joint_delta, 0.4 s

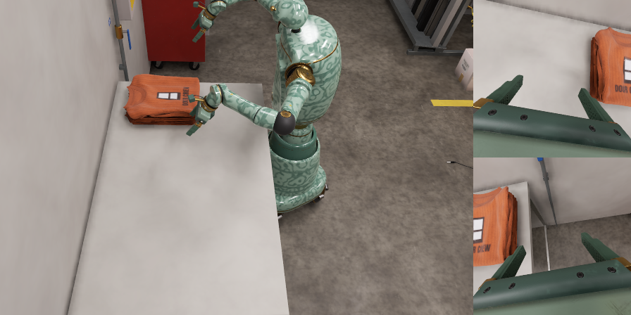R joints 100 67 -83 116 -136 84 23, 561 -309 222, 58 5 -81, 9 -100 0, 110. L joints 125 74 -111 114 97 -74 -119, 547 369 221, 56 -4 -83, -7 -100 0, 110. Torso joints 275. Base. Camera 450 1759 1563, -5 -66 -75, -100 2 5

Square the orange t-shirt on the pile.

done
